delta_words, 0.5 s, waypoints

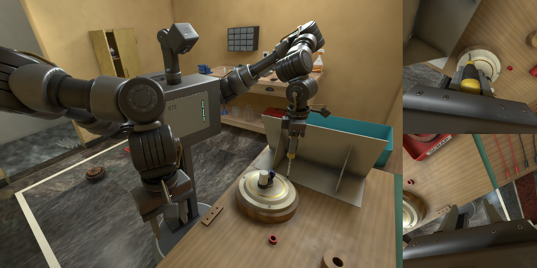R -97 387 289, 0 100 -1, -82 0 -57, 56. L 298 402 594, 0 100 0, -32 0 -95, 29. Base. Camera 634, -3 48 88, 100 7 0

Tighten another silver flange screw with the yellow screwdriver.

R right 0 L right 1 up 1 near 4 ccw 72 close 29 B500500500
